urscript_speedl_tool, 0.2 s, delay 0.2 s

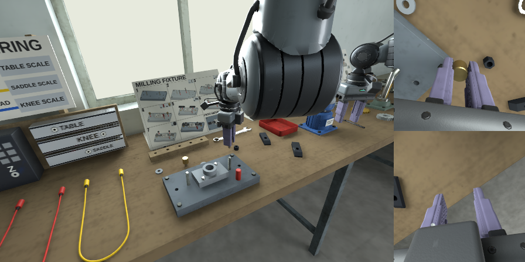R 511 295 598, -1 100 0, 100 1 -7, 40. L 93 344 578, 0 100 1, 52 -1 85, 21. Base. Camera 414, -3 46 89, 100 7 0

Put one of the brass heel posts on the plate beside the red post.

speedl(in_tool([0.000, 0.000, 0.000, 0.00, 0.00, 0.00]), a=5) # right
rq_move(147) # right
speedl(in_tool([-0.085, -0.142, 0.002, 0.03, 0.02, -0.80]), a=5) # left
rq_move(255) # left
set_base([0.000, 0.000, 0.00])
